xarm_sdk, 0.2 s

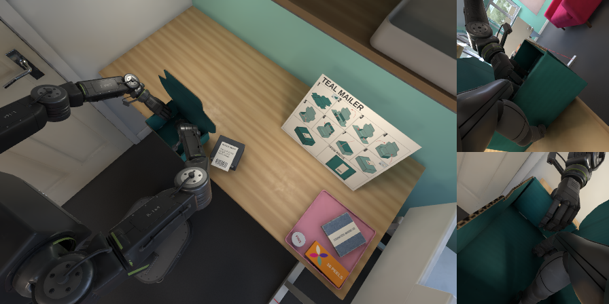R 558 -3 813, 11 -2 -99, 34 94 2, 78, tips 12 -7 104, 17 82 106, 3 84 105, -10 86 102, -23 85 87. L 580 127 823, 20 -24 -95, 21 96 -20, 29, tips 13 -23 103, 17 -64 105, 3 -64 105, -11 -62 102, -23 -61 92. Base. Camera 301 -403 1736, 29 18 -94, 53 -85 1
right.set_servo_cartesian([558.5, -2.5, 812.8, 178.8, 6.3, 159.8])
right.set_gripper_position(821)
right.move_thumb(11.9, -7.4, 104.2)
right.move_index(16.9, 82.3, 106.3)
right.move_middle(3.4, 83.9, 104.8)
right.move_ring(-10.5, 85.7, 102.3)
right.move_little(-23.2, 84.9, 87.4)
left.set_servo_cartesian([580.4, 126.6, 822.8, -168.4, 13.7, 170.6])
left.set_gripper_position(305)
left.move_thumb(12.6, -22.6, 103.4)
left.move_index(17.3, -64.4, 105.2)
left.move_middle(3.1, -63.8, 105.4)
left.move_ring(-11.0, -62.5, 102.0)
left.move_little(-23.2, -60.6, 91.7)
base.move(0.0, 0.0, 0.0)

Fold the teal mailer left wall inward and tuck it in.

right.set_servo_cartesian([557.3, -4.5, 802.6, 178.5, 6.2, 159.9])
right.set_gripper_position(811)
right.move_thumb(12.3, -5.8, 104.7)
right.move_index(17.2, 84.2, 105.4)
right.move_middle(3.2, 84.9, 105.1)
right.move_ring(-10.4, 85.9, 102.3)
right.move_little(-23.2, 85.1, 87.5)
left.set_servo_cartesian([581.6, 126.7, 820.7, -168.5, 13.5, 170.6])
left.set_gripper_position(233)
left.move_thumb(13.1, -31.0, 101.9)
left.move_index(17.3, -58.5, 104.7)
left.move_middle(3.1, -59.8, 104.4)
left.move_ring(-11.0, -58.4, 102.0)
left.move_little(-23.2, -59.7, 91.8)
base.move(0.0, -0.1, 0.0)
